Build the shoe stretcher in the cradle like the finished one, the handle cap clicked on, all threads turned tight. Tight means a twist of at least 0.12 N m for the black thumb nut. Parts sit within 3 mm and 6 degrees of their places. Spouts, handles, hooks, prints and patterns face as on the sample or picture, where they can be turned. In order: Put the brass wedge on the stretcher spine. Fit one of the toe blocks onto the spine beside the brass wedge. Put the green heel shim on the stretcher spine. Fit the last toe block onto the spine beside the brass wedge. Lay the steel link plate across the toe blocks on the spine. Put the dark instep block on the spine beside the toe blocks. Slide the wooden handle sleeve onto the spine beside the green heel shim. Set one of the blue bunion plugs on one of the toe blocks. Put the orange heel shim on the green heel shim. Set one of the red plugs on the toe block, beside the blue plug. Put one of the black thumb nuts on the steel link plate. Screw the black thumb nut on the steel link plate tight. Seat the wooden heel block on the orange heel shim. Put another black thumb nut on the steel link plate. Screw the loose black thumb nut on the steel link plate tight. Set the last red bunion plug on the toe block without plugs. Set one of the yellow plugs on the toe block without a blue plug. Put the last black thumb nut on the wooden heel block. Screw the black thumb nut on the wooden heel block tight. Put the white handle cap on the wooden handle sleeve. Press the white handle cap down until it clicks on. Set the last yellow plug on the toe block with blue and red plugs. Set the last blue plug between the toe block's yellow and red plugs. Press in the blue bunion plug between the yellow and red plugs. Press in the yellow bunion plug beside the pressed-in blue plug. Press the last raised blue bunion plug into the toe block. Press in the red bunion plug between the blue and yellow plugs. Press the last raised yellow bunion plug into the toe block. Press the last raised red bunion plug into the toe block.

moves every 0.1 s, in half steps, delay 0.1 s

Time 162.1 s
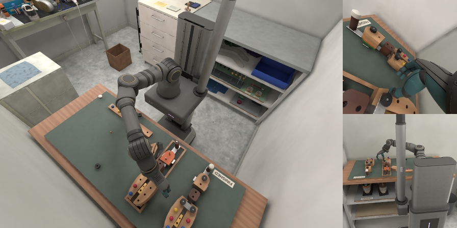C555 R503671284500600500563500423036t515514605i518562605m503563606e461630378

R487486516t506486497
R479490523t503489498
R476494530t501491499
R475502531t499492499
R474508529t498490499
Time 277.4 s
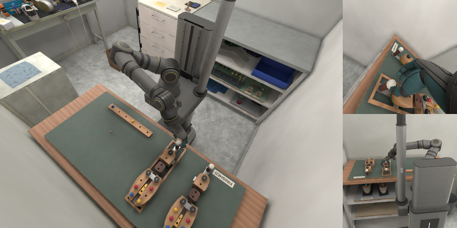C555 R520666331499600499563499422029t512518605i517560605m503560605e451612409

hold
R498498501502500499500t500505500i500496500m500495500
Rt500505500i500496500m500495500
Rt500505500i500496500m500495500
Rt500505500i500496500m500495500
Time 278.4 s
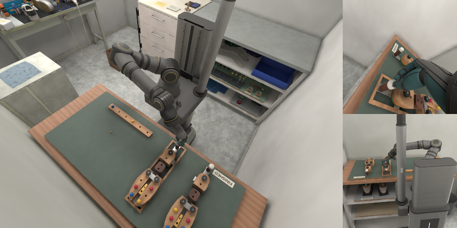C555 R521667332500600499563499423001t513533605i517549605m503545605e450613409

R498524501t500502499i500496500e497510495
R498526501t500502499i500495500e498508494
R497526499503500501500t501505499i500498500m501499500
Rt501511497i500497498m501498499
R498514501
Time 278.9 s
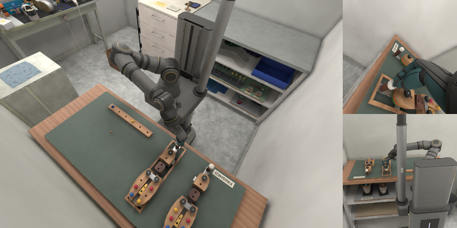C555 R521668331500600498563498423000t513534605i517544605m503544605e450614409

R498500501
R500482500
R500468500
R498468501m500497499
R498482501t501508497i500496499
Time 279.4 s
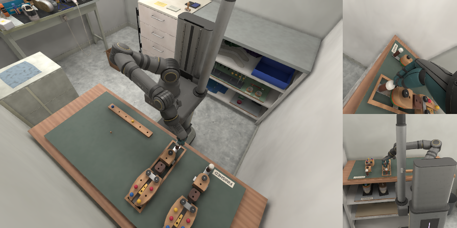C555 R521664332500600499563499423000t512538604i518545605m504544605e450613409

Rt501509496i499495498
Rt501510496m500497499
Rt501511496i499494498
Ri500494498
R494500502t501503498i500499499m500503500
R486500507t501487501i500510501m500513501
R466504517t500477501i501518501m500518501
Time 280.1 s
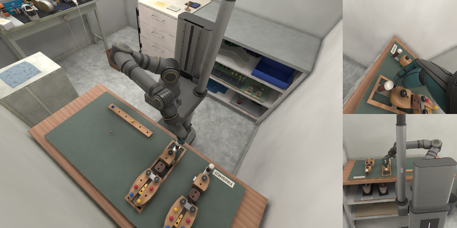C555 R520663332500600499563499423000t512538604i518546605m503545605e450613410

R443508533t500478501i500516500m500515500
R415516548m500510500e472550585
R393520560e474564607
R382524568m500503500e485572620
R377526571e499574623
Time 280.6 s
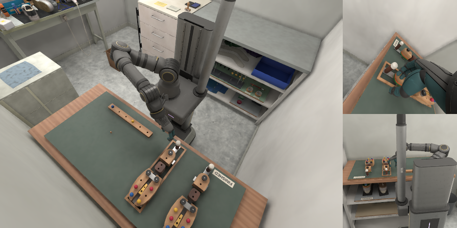C555 R504666341501600499563499423034t512516605i518563605m503563606e445621424

R375528572503500501500e511570617
R375528572e523562609
R376528569e530556593
R382526568e532552579
R395526559
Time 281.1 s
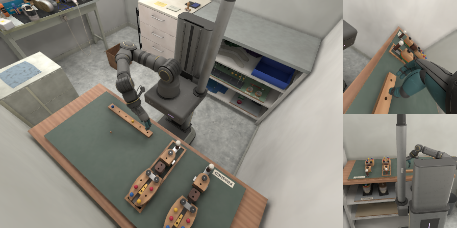C555 R476672357501600499563499423036t512515605i518563605m503564605e448637451

R416522547
R443516530
R468508516
hold
hold
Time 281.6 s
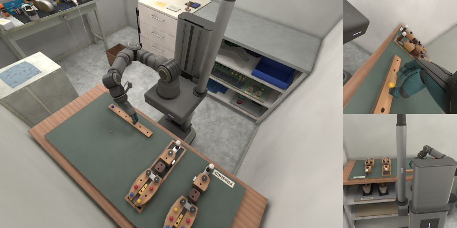C555 R461676366501600500563499423036t512515605i518563605m503564605e453643460

hold
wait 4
R501502497
hold
hold
hold
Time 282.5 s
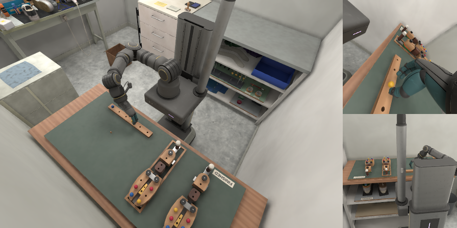C555 R461676365500600500563500423036t512515605i518563605m503564605e453643460

R498510501500502500500t500505500i500498501m500497500
R498518501t500507500i500496501m500495500
R500524500i500495500m500495500
R500522500t500506500i500493500m500494500
R500518500t500505500i500493500m500494500
R500512500t500505500i500494500m500494500
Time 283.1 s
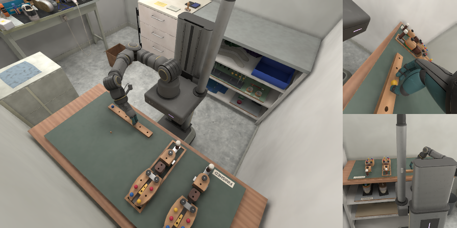C555 R461680365500600500563500422024t512522605i518558606m503558605e453644460

Rt500505500i500493500m500494500
Rt500505500i500493500m500494500
Rt500506500i500493500m500494500
Rt500503499i500494499m500494499
Rt500505498m500499499
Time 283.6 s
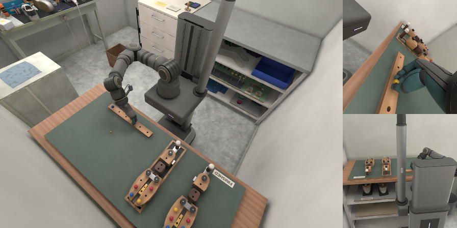C555 R461681366500600500563500422010t513527605i518549606m503550606e453644461

Rt501510496i500494497m500498498
Rt501515495i499492497m500497498
R497500499t502515495i499491496
R497496499t501510498i499493498
R499490498
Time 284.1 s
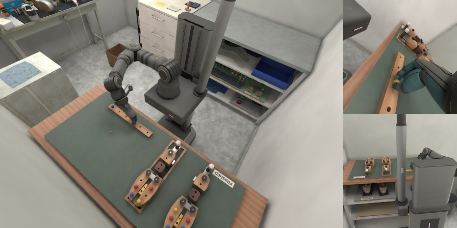C555 R461681366500600500563500422007t512529604i518548606m503549605e453644461

R501474497e497494495
R502456492t501510497e491490489
R505444475
R512440452
R520450420
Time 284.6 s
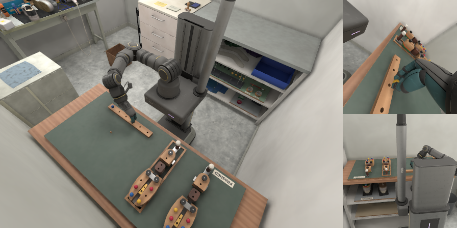C555 R461675364500600500563500422008t512529605i518548606m503549605e452642459

R528464393
R535482374e460466380
R537492366t501512496i499492497m501496498e470472369
R536500362t501513495i499491496e481478364
R538500361t502514495i499490496m501495498e494480363
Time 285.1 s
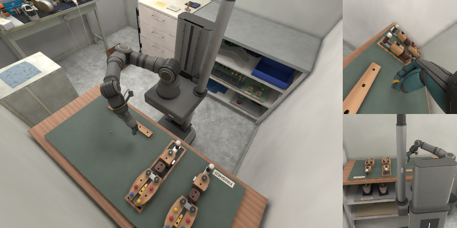C555 R468667341500600501563500422007t512529605i518548606m503549605e443634436

R538502361e507486364
R536502362i500491497e520492365
R535506363e531500368
R534510368
R531516387
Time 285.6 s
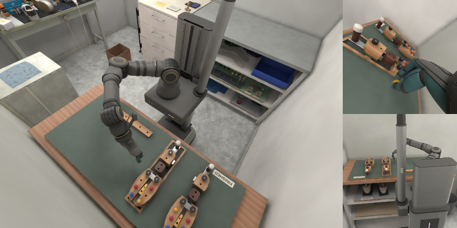C555 R476667310501600501563500422007t513529605i518548606m504549605e445631404

R525520410
R514516441
R507510467
R501506487
Rt501510497i499493497m500496498
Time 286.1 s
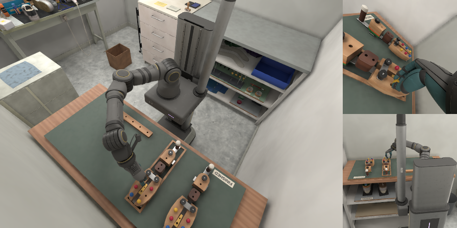C555 R481670291501600501563500422007t513529605i519547606m504549605e454632386

hold
R498498501
hold
hold
hold
hold
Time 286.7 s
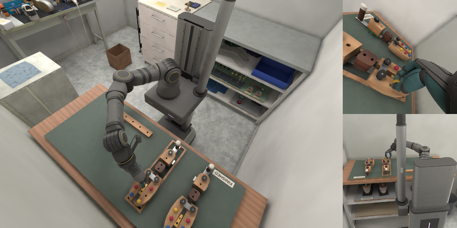C555 R481671290500600500563500422007t512529605i518548605m503549605e454632386

R498498501
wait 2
R499502503498500501500
R501506504497500502500
R499508506
R501508504497498502500
R499510503
R498510501
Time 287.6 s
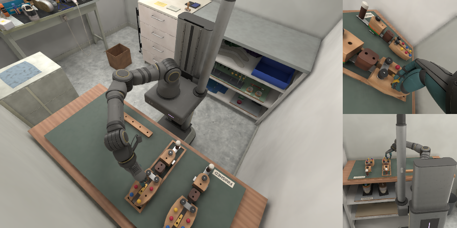C555 R481672291499600498563499422007t512529605i518548605m503549605e453632387

R498508501
R498508501
R498508501t502510497
R498508501
R500506500
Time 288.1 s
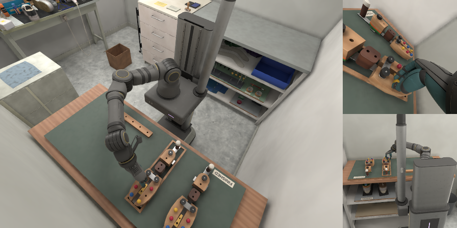C555 R481674291499600498563499423007t512529605i518548605m503549605e453633388

Rt502512496i499492497
Rt502513496i499491497
Rt502514496m500495499
hold
R498500501t502510497i499493498m500496499
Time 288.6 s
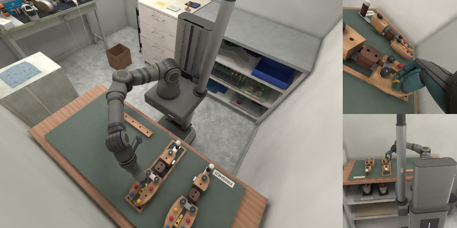C555 R481675291499600498563499423007t513529605i519548606m503549605e453633388

Rt501503499i499498499m500499499
Rt500499500i500501500m500501500
Rt500499500
Rt500498500i500501500m500502500
Rt500498500i500502500m500503500
Rt500494499i500507499m501506499
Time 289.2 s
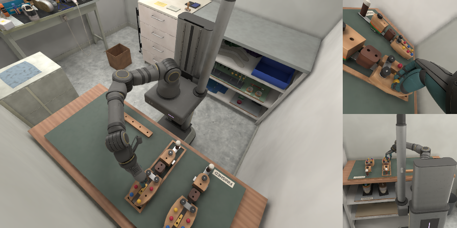C555 R481675291499600498563499423011t513527605i519550606m503551606e453633388

Rt500490500i500514499m501511500
Rt500490500m500511500
Ri499508500
Rm500503500
hold
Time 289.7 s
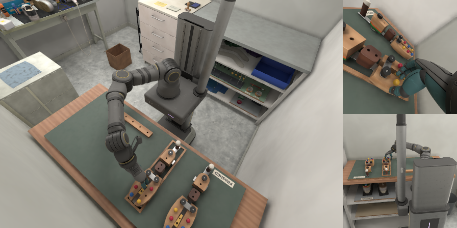C555 R481675291499600498563499423035t513516605i518563605m503563605e453633388

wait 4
R498496501
R498490501
R499482503
R497468509
R490458521e491488520
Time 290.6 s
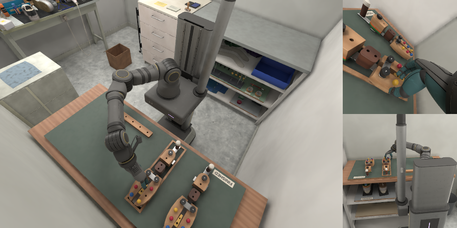C555 R481674291499600498563499423036t513515605i518564605m504564605e453633388

R475464545e478492543
R460478571e465498568
R448490596e458498597
R440496613e459504613
R435498624502500499500e465510623
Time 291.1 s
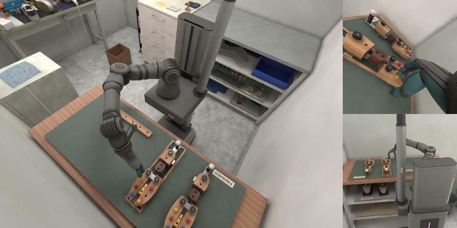C555 R475667302498600497563499423036t513515605i518564605m504564605e447631399

R433500627e476516628
R433500627e487518623
R433502627e499518623
R433502627503500498500e508522619
R431504629e516528609
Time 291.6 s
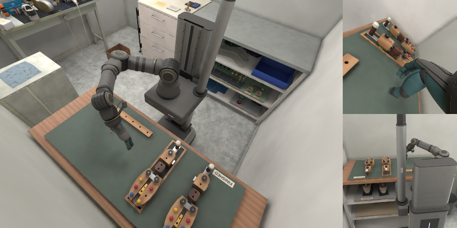C555 R460667331499600497563499422036t513515605i518564605m504564605e442634427

R432510626
R432516626
R432520626
R433522627e540530584
R433524625504500499500e541530571
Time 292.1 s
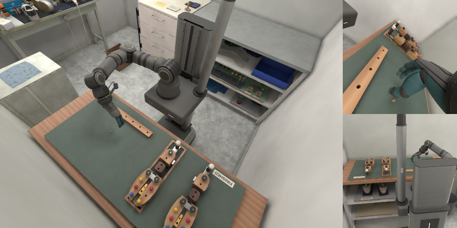C555 R445670359499600498563499422036t513515605i518564605m504564605e448640452

R435524621
R443524604
R455520584
R470514553
R481508529
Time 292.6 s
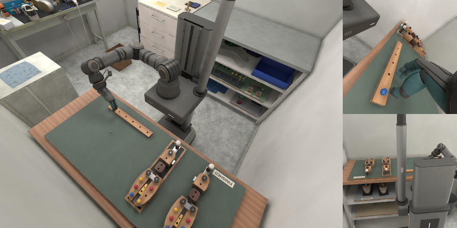C555 R431675386500600499563500422036t513515605i518564605m504564605e458646466

hold
hold
R500500500
hold
hold
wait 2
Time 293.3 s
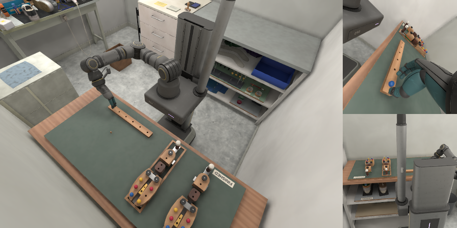C555 R430676389500600500563500422036t513515605i518564605m504564605e458645467

R501500497
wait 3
R501510497t500505500i500497500m500497500
R499520496t500507500i500495500m500495500
R499526496499498498500i500495500m500495500e498516497
R499524498t500506500i500495500m500495500e498516497
R499518498t500505500i500495500m500495500e498512497
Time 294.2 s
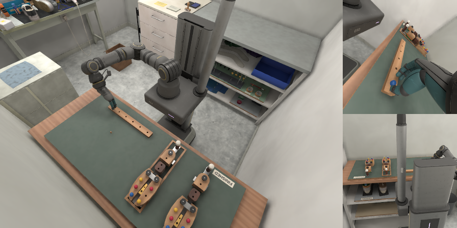C555 R430680388500600499564499423024t513522605i518558605m504558605e458648467

R499512498t500505500i500495500m500495500e499506498
Rt500505500i500495500m500495500e499502498
Rt500505500i500495500m500495500
Rt500506500i500495500m500495500
Rt500506500i500495500m500495500
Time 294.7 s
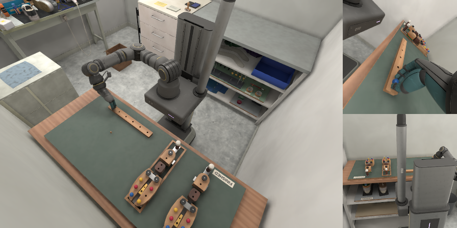C555 R430681388500600500564500423012t513527605i518552606m504551605e458648467

Rt500502499i500499500m500495500
Rt500504499i500498500m500498500
Rt500510497i500495498m500499499
Rt501515496i500492497m500498498
R502498499t501518494i499490496m500496497
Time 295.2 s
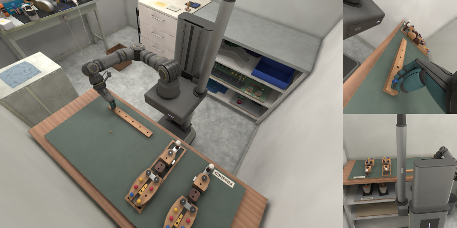C555 R430681388500600500564500423008t513528605i518550606m504549606e458648467

R501492497t501516495i499491497
R501476497
R503456493t502512496i500493498m500497499
R512440478500502500500e488474489
R520432458502504499500e481472479
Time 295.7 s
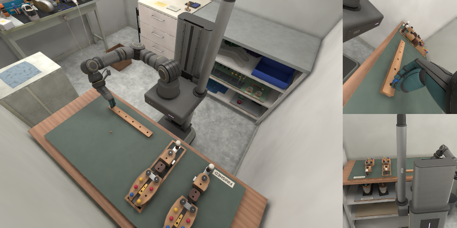C555 R430676387500600500563499423008t513529605i518550606m503549605e458646466

R533436430502506499500t501511497
R546446406500506500500
R557466389500506500500
R563482380500508500500t502512496i499492497e464472437
R564494375497508499500t502514495i499491496m501496498e464480430
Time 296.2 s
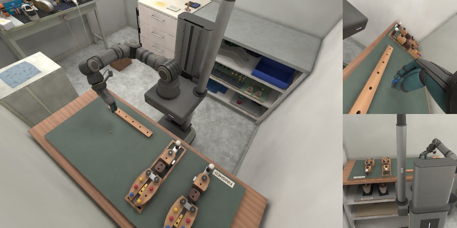C555 R439664369500600501560501420008t513529605i518550606m503549605e452639458

R566500374497508499500t502515495i499490496m501495498e466480422
R564500375497508499500e470472414
R564500375500510500500e475470407
R564500375498510501500
R566500374498510501500
